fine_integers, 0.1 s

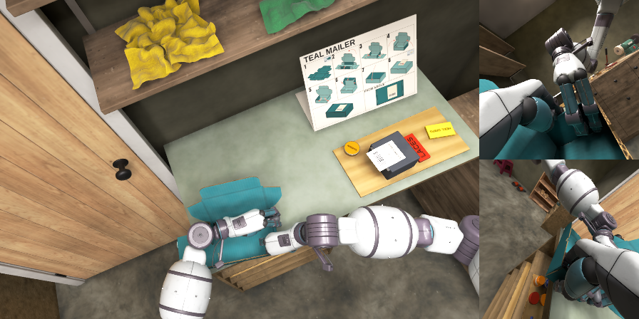R 575 114 29, 24 -4 -97, 15 99 0, 7, tips 20 51 151, 30 79 155, 6 80 155. L 643 112 54, 4 -64 -77, -3 77 -64, 0, tips 20 -83 137, 33 -66 156, 4 -68 156. Base. Camera 335 148 1200, 44 0 -90, -29 -95 -15
57541,11360,2905,2241,28881,-291,742,2022,5140,15127,2985,7861,15468,571,7983,15464,64255,11181,5405,-729,29231,-10632,0,1959,-8269,13736,3326,-6647,15591,410,-6788,15633,0,0,0

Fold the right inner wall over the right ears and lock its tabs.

57908,11526,3149,2204,28929,-331,810,2027,5077,15026,2986,7903,15417,568,8045,15363,64640,11177,2238,-831,29402,-10560,0,2362,-7161,14402,2840,-4332,14655,656,-5354,14964,2,0,-2
